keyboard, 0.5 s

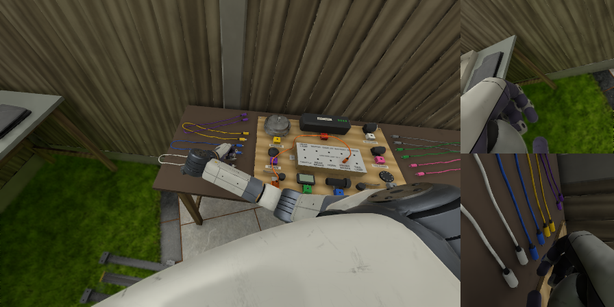R 10 632 398, 63 78 -1, 3 0 100, 10, tips 17 29 106, 18 64 108, 6 44 74, -10 40 66, -21 39 60. L -563 337 66, 0 100 0, 37 0 -93, 10, tips 17 -29 107, 18 -65 108, 6 -43 74, -10 -40 66, -21 -40 59. Base. Head -22 55. Camera 1474, 0 82 57, 100 0 0

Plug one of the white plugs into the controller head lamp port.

R> d1 f32 s2 l9
